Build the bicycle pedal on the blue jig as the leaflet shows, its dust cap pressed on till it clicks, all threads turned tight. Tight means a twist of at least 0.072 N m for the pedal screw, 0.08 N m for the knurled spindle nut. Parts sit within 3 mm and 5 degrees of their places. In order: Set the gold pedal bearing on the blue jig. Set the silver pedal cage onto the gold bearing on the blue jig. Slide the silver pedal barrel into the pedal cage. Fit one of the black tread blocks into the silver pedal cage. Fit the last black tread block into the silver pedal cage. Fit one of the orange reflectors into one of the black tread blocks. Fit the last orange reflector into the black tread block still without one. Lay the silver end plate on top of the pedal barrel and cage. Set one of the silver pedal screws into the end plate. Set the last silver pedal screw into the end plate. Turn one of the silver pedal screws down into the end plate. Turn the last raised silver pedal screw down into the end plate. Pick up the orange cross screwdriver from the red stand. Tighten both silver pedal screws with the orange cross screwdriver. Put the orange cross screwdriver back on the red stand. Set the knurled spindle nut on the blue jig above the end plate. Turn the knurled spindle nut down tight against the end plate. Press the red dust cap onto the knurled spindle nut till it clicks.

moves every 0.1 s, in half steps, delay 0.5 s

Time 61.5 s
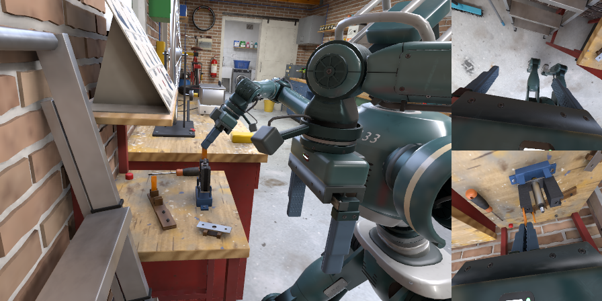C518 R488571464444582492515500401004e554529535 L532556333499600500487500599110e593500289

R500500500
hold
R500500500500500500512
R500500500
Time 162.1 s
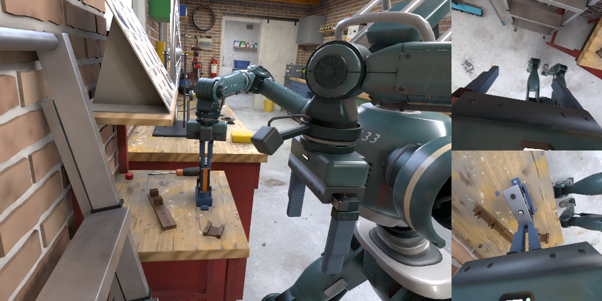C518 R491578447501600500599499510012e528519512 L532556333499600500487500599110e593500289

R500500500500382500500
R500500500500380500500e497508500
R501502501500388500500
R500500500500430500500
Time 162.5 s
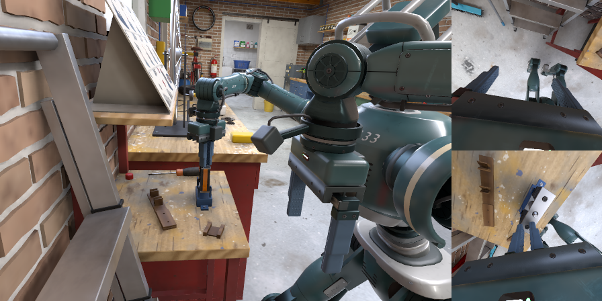C518 R491578447501600500555500583013e527522513 L532556333499600500487500599110e593500289

R500500500500474500500
hold
hold
R500500500500550500487
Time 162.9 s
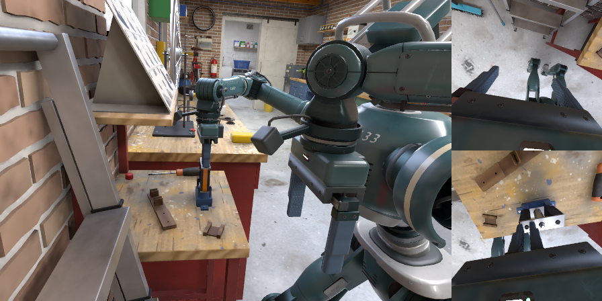C518 R491578447501600500470500596013e526524513 L532556333499600500487500599110e593500289

R500500500500598500500
R500500500500616500500e504486499
R500500500500618500500
R500500500500618500500e504484496
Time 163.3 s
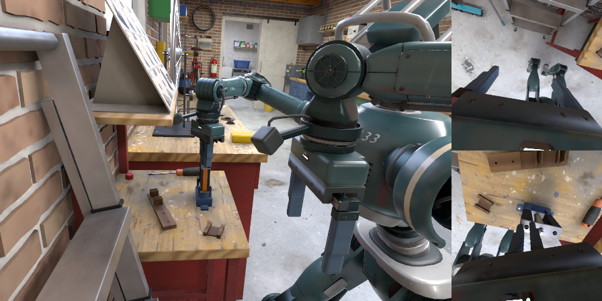C518 R491578447501600500443500582013e526525513 L532556333499600500487500599110e593500289

R500500500500620500500
R500500500500620500500
R500500500500618500500e504486499
R500500500500620500500
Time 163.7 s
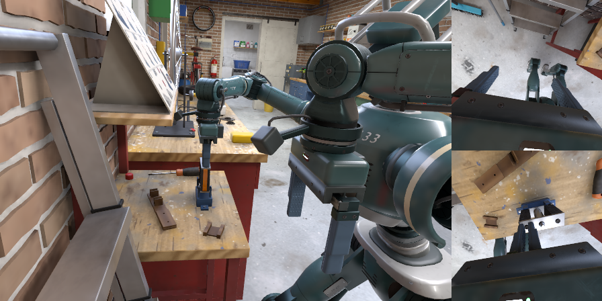C518 R491578447501600500496500600008e526524513 L532556333499600500487500599110e593500289

R500500500500618500500e504482496
R500500500500618500500
R500500500500604500510
R500500500500524500505e501496499
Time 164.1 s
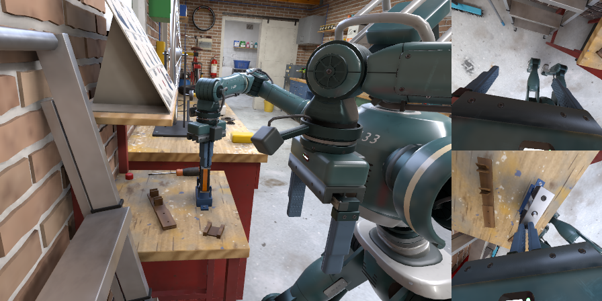C518 R491578447501600500574499567008e527521513 L532556333499600500487500599110e593500289

R499500501500432500500
R500500500500388500500
R500500500500380500500e496512501
R500500500500382500500
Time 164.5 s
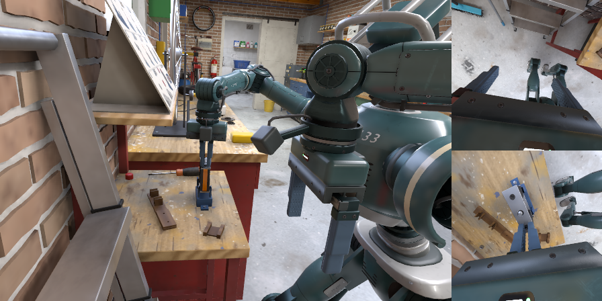C518 R491578447501600500599499485008e528518512 L532556333499600500487500599110e593500289

R500500500500382500500
R500500500500382500500e496512501
R500500500500380500500
R500500500500378500500
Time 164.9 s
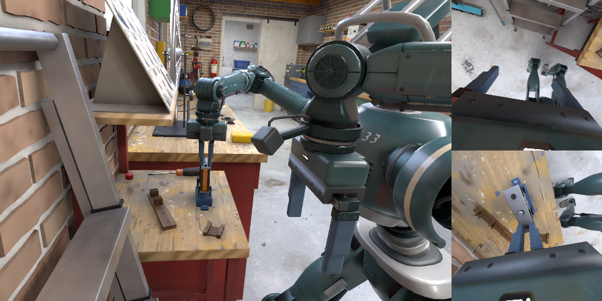C518 R491578447501600500599499510013e528519512 L532556333499600500487500599110e593500289

R500500500500382500500e497512503
R500500500500382500500
R501500501500396500488
R500500500500480500500e500500500
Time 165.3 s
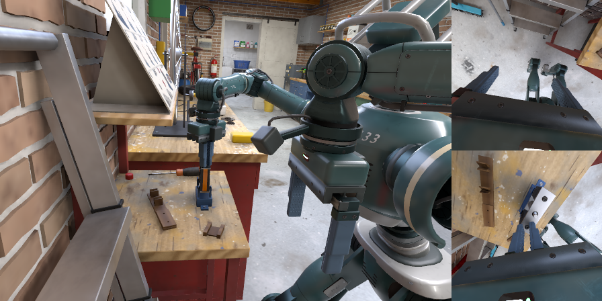C518 R491578447501600500556500583013e527522513 L532556333499600500487500599110e593500289

R500500500500568500500
R500500500500612500500
R500500500500618500500e504482496
R500500500500618500500
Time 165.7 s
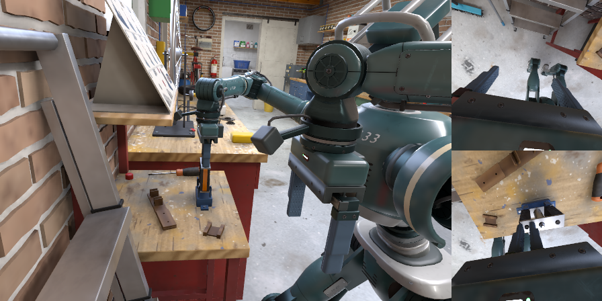C518 R491578447501600500470500596013e526525513 L532556333499600500487500599110e593500289

R500500500500620500500
R500500500500618500500
R500500500500620500500e504482496
R500500500500618500500
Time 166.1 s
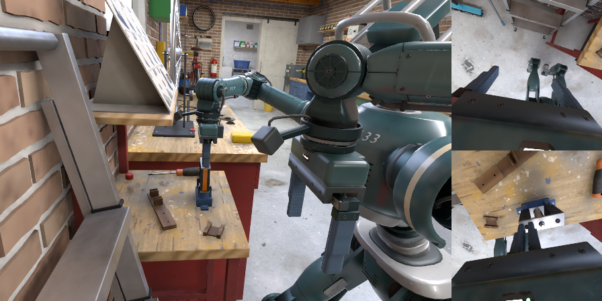C518 R491578447501600500496500600008e526524513 L532556333499600500487500599110e593500289

R500500500500620500500
R500500500500618500500e504484496
R500500500500602500510
R500500500500522500505
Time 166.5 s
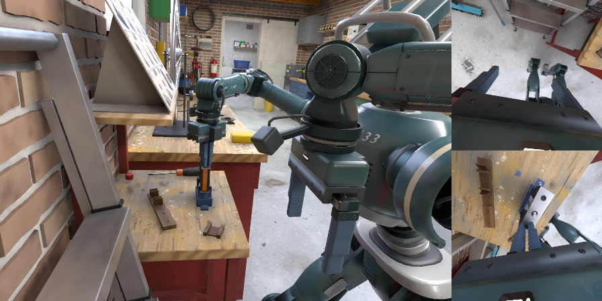C518 R491578447501600500575499566008e527521513 L532556333499600500487500599110e593500289

R500500500500434500500
R499500501500390500500e497512503
R499500501500380500500
R500500500500380500500
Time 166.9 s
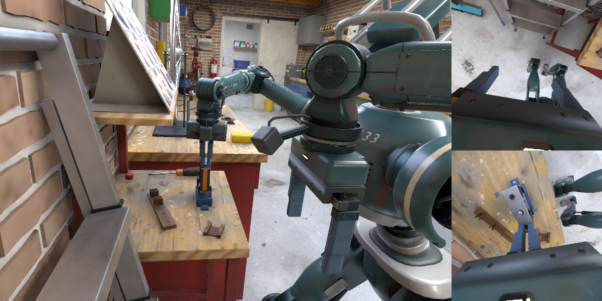C518 R491578447501600500599499485008e528518512 L532556333499600500487500599110e593500289

R500500500500380500500e496512501
R500500500500380500500
R501500499500380500500
R500500500500382500500e496512501
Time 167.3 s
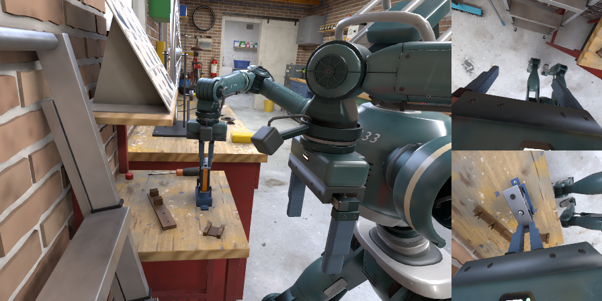C518 R491578447501600500600499509013e528519512 L532556333499600500487500599110e593500289

R500500500500382500500
R500500500500380500500
R501502501500396500488e499508501
R500500500500478500500
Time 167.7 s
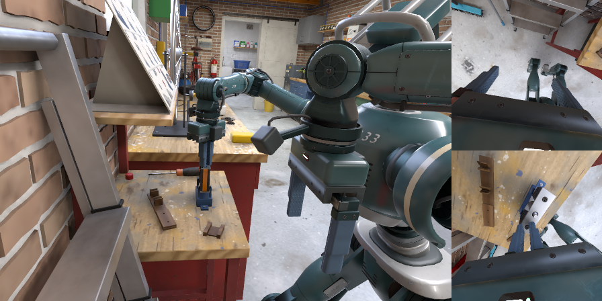C518 R491578447501600500555500583013e527522513 L532556333499600500487500599110e593500289

R500500500500566500500
R500500500500612500500
R500500500500620500500e504484496
R500500500500618500500
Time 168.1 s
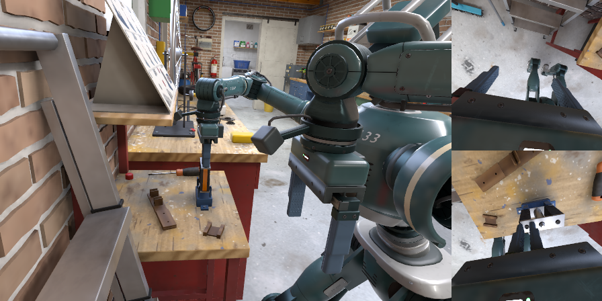C518 R491578447501600500471500596013e526525513 L532556333499600500487500599110e593500289

R500500500500620500500
R500500500500620500500e503486497
R500500500500618500500
R500498500500618500500e504482496
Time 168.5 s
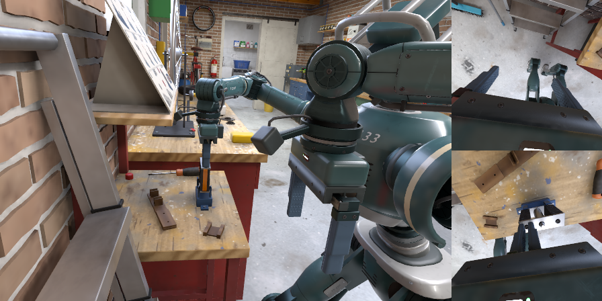C518 R491578447501600500496500600008e526524513 L532556333499600500487500599110e593500289

R500498500500620500500
R500498500500622500500
R500500500500604500510e504484496
R500500500500522500505
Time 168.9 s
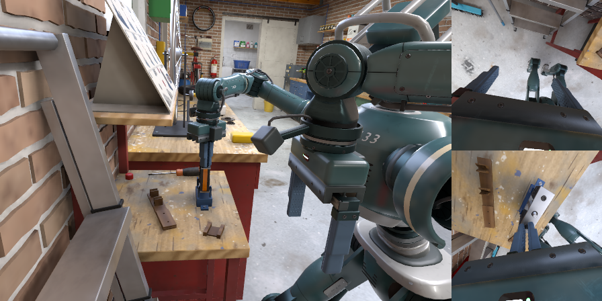C518 R491578447501600500575499567008e527521513 L532556333499600500487500599110e593500289

R500500500500434500500
R500500500500390500500
R499500501500380500500e496512501
R500500500500380500500
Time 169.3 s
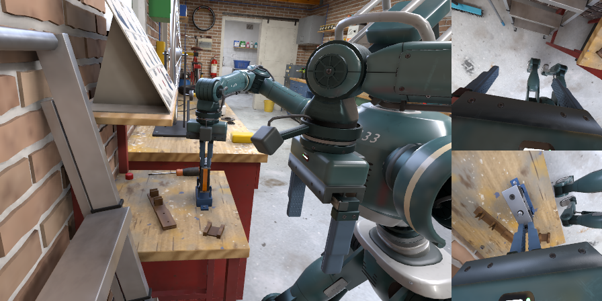C518 R491578447501600500599499485008e528518512 L532556333499600500487500599110e593500289

R500500500500382500500
R500502500500380500500e496514501
R500500500500380500500
R501498499500380500500
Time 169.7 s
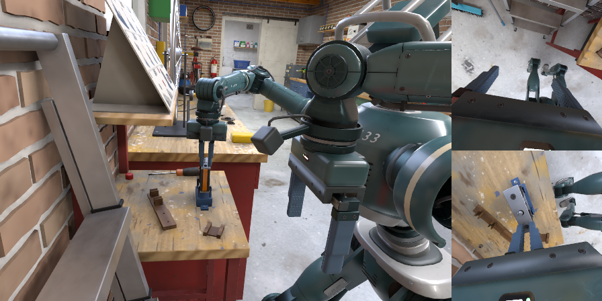C518 R491578447501600500600499510013e528519512 L532556333499600500487500599110e593500289

R500500500500380500500e497512503
R500502500500382500500
R500500500500388500500
R500500500500430500500e500500500
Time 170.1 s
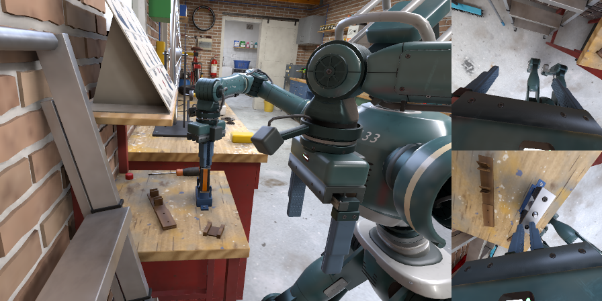C518 R491578447501600500556500583013e527522513 L532556333499600500487500599110e593500289

hold
hold
hold
R500500500500550500488
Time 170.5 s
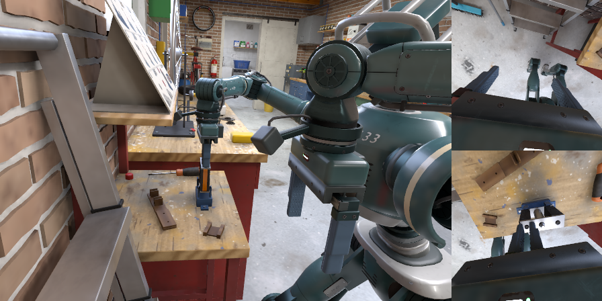C518 R491578447501600500470500595013e526525513 L532556333499600500487500599110e593500289

R500500500501598501500
R500500500501616501500
R500500500500618500500e504486499
R500500500500620500500
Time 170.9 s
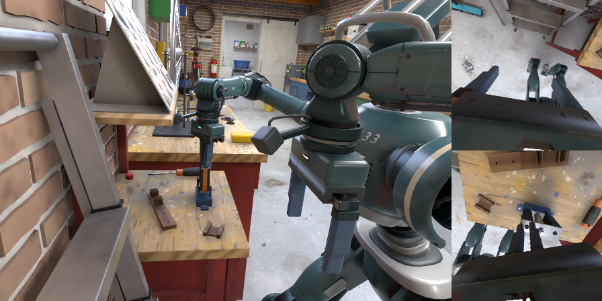C518 R491578447501600500443501582013e526525513 L532556333499600500487500599110e593500289

R500500500500618500500
R500500500500620500500e506486500
R500500500500620500500
R500500500500618500500e506484497
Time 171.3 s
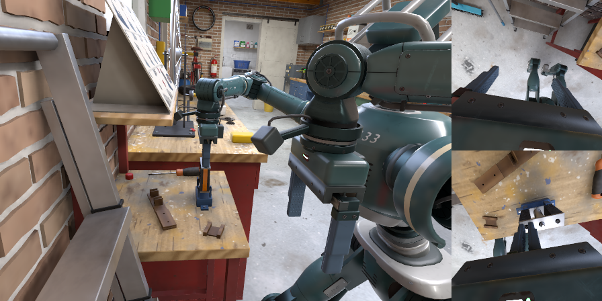C518 R491578447501600501496499600008e526524513 L532556333499600500487500599110e593500289

R500500500500620500500
R500500500500620500500
R500500500500604500510e506484497
R500500500500522500505
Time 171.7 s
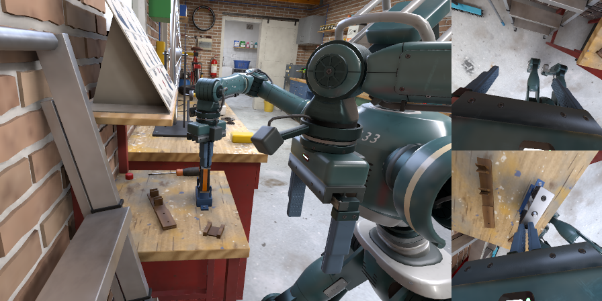C518 R491578447501600500575499566008e527521512 L532556333499600500487500599110e593500289

R500500500500436500500
R499500501500390500500
R499500501500382500500e496514504
R501500501500382500500
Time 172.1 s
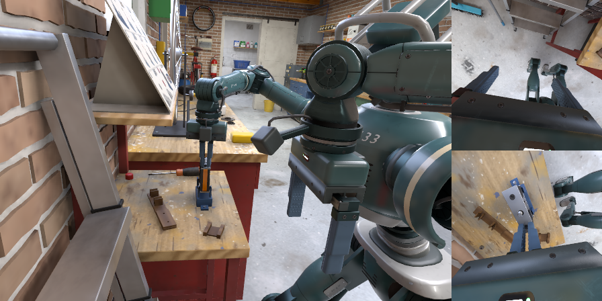C518 R491578447501600500599499485008e528518512 L532556333499600500487500599110e593500289

R501500499500380500500e497510503
R500500500500380500500
R500500500500380500500
R500500500500380500500e497512503
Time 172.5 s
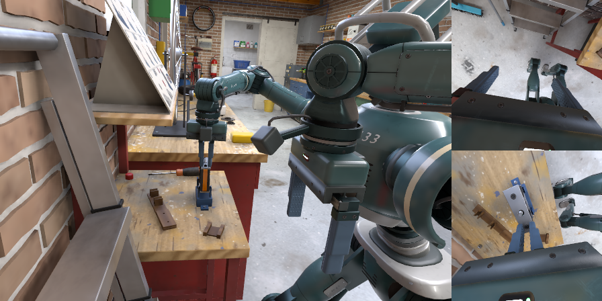C518 R491578447501600500599499511013e527519512 L532556333499600500487500599110e593500289

R500500500500380500500
R500500500500380500500
R500502500500398500487e499508501
R500500500500478500500
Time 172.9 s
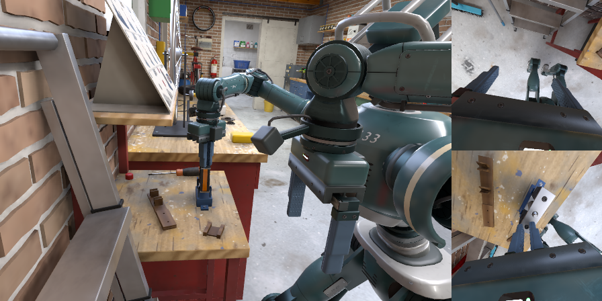C518 R491578447501600500556499583013e527522513 L532556333499600500487500599110e593500289

R500498500500568500500
R500500500500610500500e503486497
R500500500500610500500
R500500500500572500500
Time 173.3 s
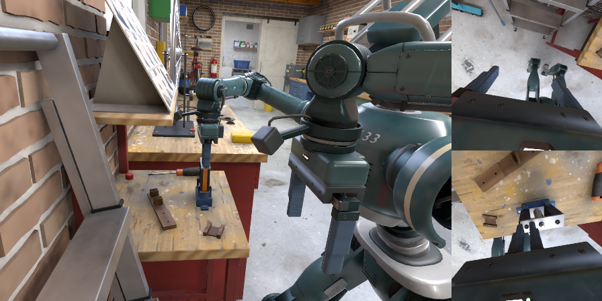C518 R491578447501600500471500596013e526525513 L532556333499600500487500599110e593500289

hold
hold
hold
R500500500500500500513
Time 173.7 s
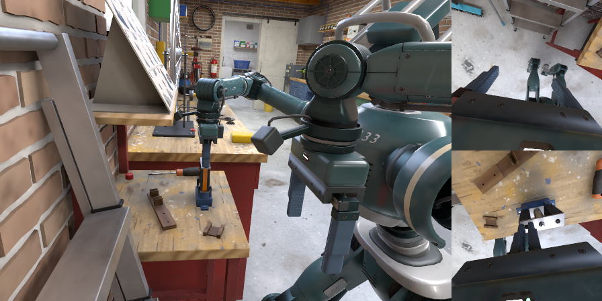C518 R491578447501600500495500600008e526524513 L532556333499600500487500599110e593500289

hold
hold
hold
hold
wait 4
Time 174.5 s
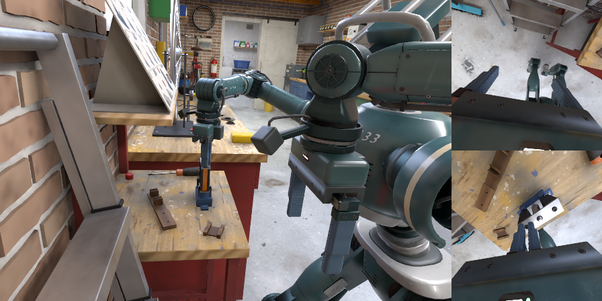C518 R491578447501600500527500596008e526523513 L532556333499600500487500599110e593500289

hold
R500490503
R498482510499498504534
R494476531497492511500
R491478556497488517500
R480476600501486524500
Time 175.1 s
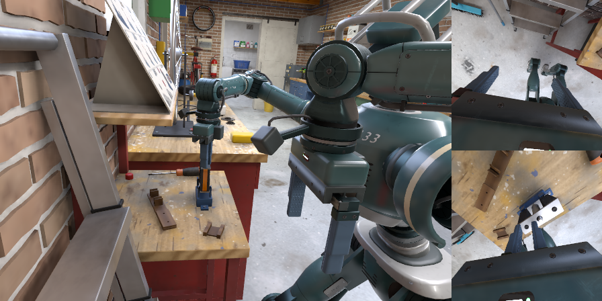C518 R491578447501600500527500596021e526523513 L532556333499600500487500599110e593500289

R503500509499500501500 B500500500
R500502508499500501488
R501504516
R500504511507502499500
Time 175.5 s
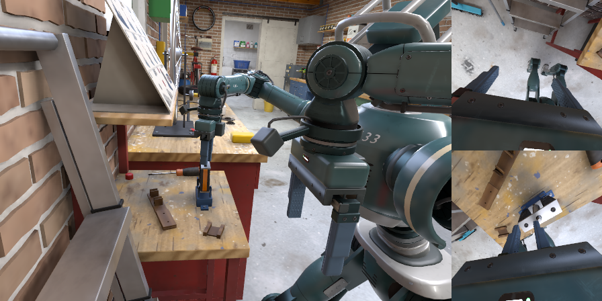C518 R491576447497600495521505598031e529523515 L532556332499600501487499599110e593500289

hold
R499500501504500499493
R500498500
R500494500
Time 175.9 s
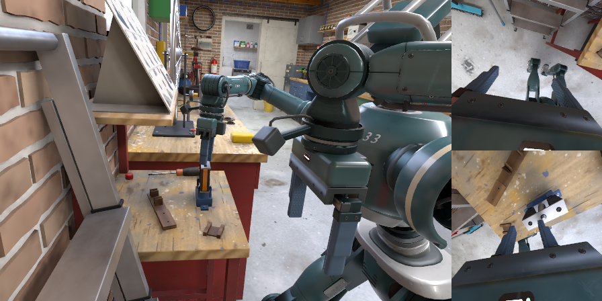C518 R491575446495599488520513597040e530525518 L532556333499600500487500599110e593500288

R500486500
R500482500
R500482500
R500484500
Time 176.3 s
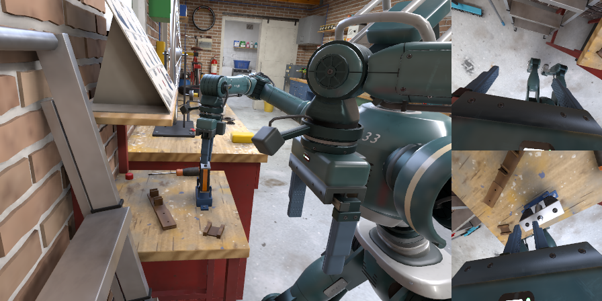C518 R491576447496599491520510597025e530525517 L532556333499600500487500599110e593500289

R500488500
hold
hold
hold
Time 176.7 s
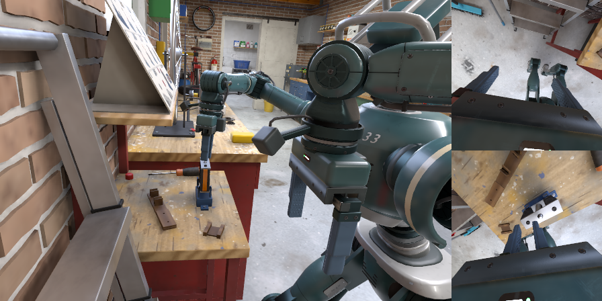C518 R491573447496600491520509598025e530524517 L532556333499600500487500599110e593500288

R497504511500498503531
R493506524500496506500
R487508546500494511500
R482510568500492514500e545520546
R478514583500490520500
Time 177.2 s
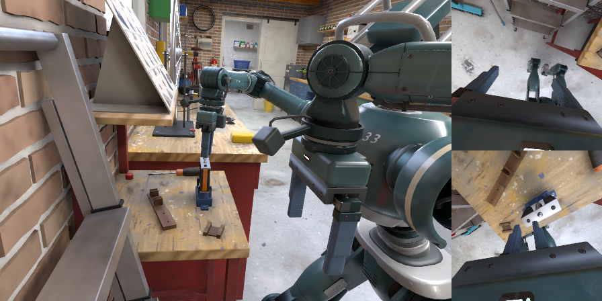C518 R491571447496600491520509598025e530523516 L532556333499600500487500599110e593500288

R473516593501486524500
R470524593502484525500
R469534592504484527500
R471548584505484528500
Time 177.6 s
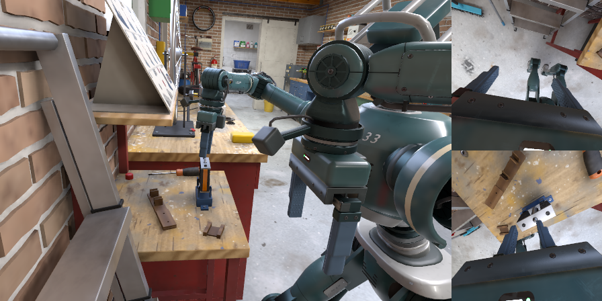C518 R489572452491599491517510598044e533525520 L532556333499600500487500599110e593500288

R474556576505484528500
R472562575507484527500
R474560573508484526500
R476556568508486526500
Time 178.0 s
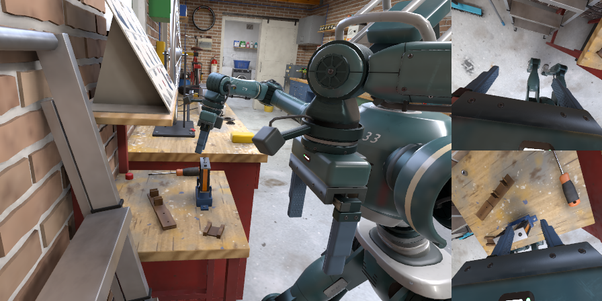C518 R484575471476597489505512599056e546533532 L532556333499600500487500599110e593500288

R481548558508488523500
R488538537505492517500
R493526518503496509500
R498514507501498504500
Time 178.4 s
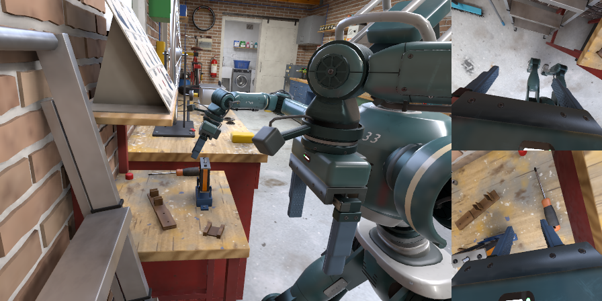C518 R478587488458590488491508599056e560543539 L532556333499600500487499599110e593500288

hold
hold
hold
hold
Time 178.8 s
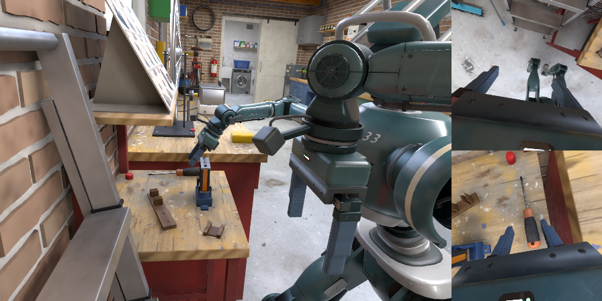C518 R473597500445583488481501598056e570547541 L532556333499600500487500599110e593500288

hold
R499500499
R497500497
hold
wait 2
